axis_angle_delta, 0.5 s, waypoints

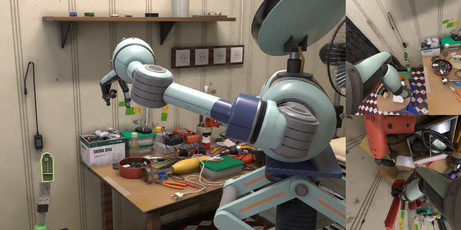R 356 -899 140, 94 -35 -5, 4 25 -97, 0, tips 16 40 124, 16 58 126, 7 45 62, -10 43 56. L 614 -132 367, -8 -14 -99, -95 31 3, 48, tips 15 -4 124, 15 -89 126, 6 -44 74, -10 -40 66. Camera 104 1147 651, 23 -94 -23, -97 -24 0

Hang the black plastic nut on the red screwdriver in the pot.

right position: -0.5 0.1 0.4; rotation: 0.04 -0.99 -0.16 0.7; thumb: 0.0 -0.2 -0.1; index: 0.0 0.1 0.0; middle: 0.0 -0.1 0.1; ring: 0.0 0.0 0.0
left position: 0.0 0.0 0.0; rotation: 0.32 -0.71 -0.64 0.2; gripper: 4.8; thumb: 0.0 -0.1 0.0; index: 0.0 0.0 0.0; middle: 0.0 0.0 0.0; ring: 0.0 0.0 -0.1
